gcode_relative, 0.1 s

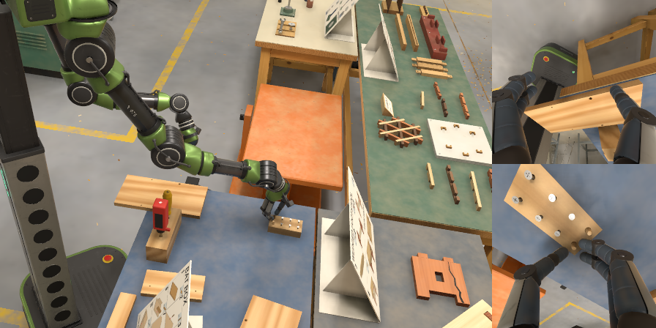R 623 -404 827, 0 0 -100, -100 -10 0, 15, tips 0 -17 145, 12 15 146, -12 16 147. L 452 -14 844, -19 -5 -98, 38 -92 -3, 112, tips 0 65 146, 12 -64 146, -12 -64 146. Base. Camera -243 -1361 2108, 46 62 -64, 84 -53 9

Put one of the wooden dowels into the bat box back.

T1 G91 G1 X0.0 Y0.0 Z0.0 A0.0 B0.0 C0.0 S15.4
T2 G91 G1 X0.0 Y0.0 Z0.0 A0.0 B0.0 C0.0 S111.8
